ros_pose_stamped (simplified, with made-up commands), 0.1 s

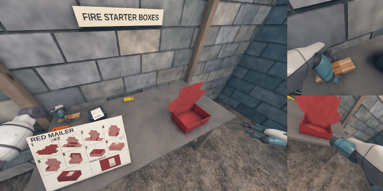R 473 -567 940, 0 1 -100, 100 6 0, 51, tips 77 112 85, 38 177 120, 6 189 125. L 674 695 806, 15 -30 -94, -90 -44 0, 71, tips 21 -12 153, 30 -103 154, 6 -104 154. Base. Camera 201 8 1456, 78 7 -62, 10 -100 0
right_pose: {position: {x: 0.4734, y: -0.5671, z: 0.9396}, orientation: {x: -0.685, y: -0.729, z: -0.002, w: 0.004}}
right_gripper: {position: 0.0506}
right_thumb: {thumb_x: 0.0769, thumb_y: 0.1123, thumb_z: 0.0849}
right_index: {index_x: 0.0375, index_y: 0.1773, index_z: 0.1196}
right_middle: {middle_x: 0.0062, middle_y: 0.1894, middle_z: 0.1253}
left_pose: {position: {x: 0.6736, y: 0.6951, z: 0.8057}, orientation: {x: 0.837, y: -0.519, z: 0.146, w: 0.090}}
left_gripper: {position: 0.0713}
left_thumb: {thumb_x: 0.0211, thumb_y: -0.0117, thumb_z: 0.1535}
left_index: {index_x: 0.0298, index_y: -0.1031, index_z: 0.1543}
left_middle: {middle_x: 0.0061, middle_y: -0.1038, middle_z: 0.1542}
base: {forward: 0.0000, left: 0.0000, turn_left: 0.000}

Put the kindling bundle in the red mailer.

right_pose: {position: {x: 0.4732, y: -0.5667, z: 0.9397}, orientation: {x: -0.685, y: -0.729, z: -0.002, w: 0.004}}
right_thumb: {thumb_x: 0.0743, thumb_y: 0.1122, thumb_z: 0.0838}
right_index: {index_x: 0.0377, index_y: 0.1775, index_z: 0.1194}
right_middle: {middle_x: 0.0068, middle_y: 0.1899, middle_z: 0.1259}
left_pose: {position: {x: 0.6731, y: 0.6950, z: 0.8052}, orientation: {x: 0.837, y: -0.519, z: 0.146, w: 0.090}}
left_gripper: {position: 0.0709}
left_thumb: {thumb_x: 0.0211, thumb_y: -0.0123, thumb_z: 0.1535}
left_index: {index_x: 0.0299, index_y: -0.1033, index_z: 0.1543}
left_middle: {middle_x: 0.0061, middle_y: -0.1037, middle_z: 0.1543}
base: {forward: 0.0000, left: -0.0002, turn_left: 0.000}
